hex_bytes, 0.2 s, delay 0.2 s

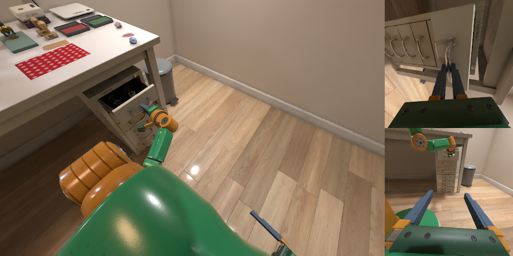R 178 545 -17, -66 14 74, 75 4 66, 80. L -232 478 443, -65 34 68, -27 -94 22, 11. Camera 1027, 0 83 56, 100 0 0

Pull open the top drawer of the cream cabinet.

7FE8037FD8008008000007C673C5FD7E27E781FFFF
